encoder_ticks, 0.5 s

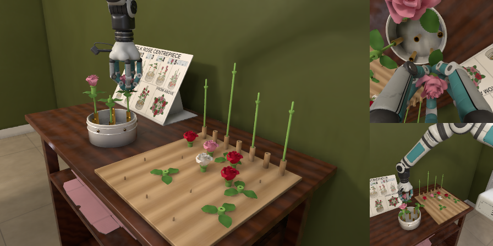R joints -32 60 74 0 45 36, 605 345 179, 0 0 -100, 100 -7 0, 9, tips 0 -11 145, 12 -3 145, 8 11 145, -7 10 146, -11 -3 145. Torso joints 839. Base. Camera 135 -471 418, 63 69 -37, 75 -66 3
1681,2734,2890,2046,2566,2461,9,0,-11,145,12,-3,145,8,11,145,-7,10,146,-11,-3,145,839,0,0,2048

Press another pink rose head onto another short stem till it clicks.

1681,2754,2864,2045,2588,2462,29,0,15,124,-25,9,110,-15,-21,110,17,-22,109,25,8,110,838,0,0,2048
